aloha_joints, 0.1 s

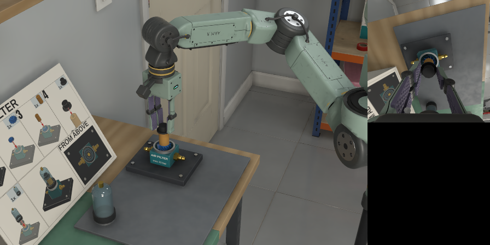R joints 72 113 -79 96 -66 97 -23, 689 -168 143, 0 0 -100, -77 64 0, 33. Torso joints 563. Base. Camera 697 993 890, -4 -84 -54, -100 6 -1
[1.264, 1.973, -1.386, 1.678, -1.151, 1.696, -0.402, 0.28, 0.563, 0.000, 0.000, 0.000]

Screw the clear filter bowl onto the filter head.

[1.216, 1.969, -1.387, 1.652, -1.159, 1.707, -0.465, 0.59, 0.563, 0.000, 0.000, 0.000]
